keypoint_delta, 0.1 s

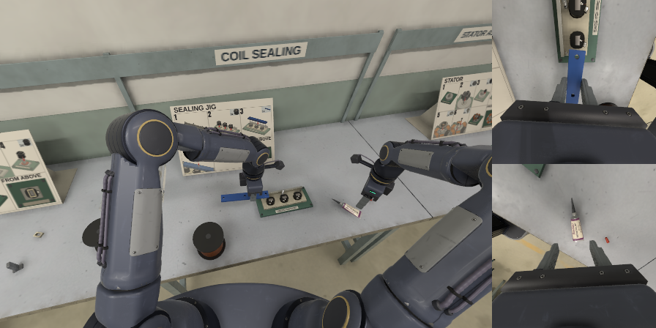R 413 635 392, 0 100 0, 60 0 80, 60. L 23 652 421, 0 100 0, 12 0 -99, 26. Base. Head 0 49. Camera 742, 0 75 66, 100 0 0

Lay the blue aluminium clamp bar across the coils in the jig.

R500500500500500500500500500 L540497512502500507501500493 E499500
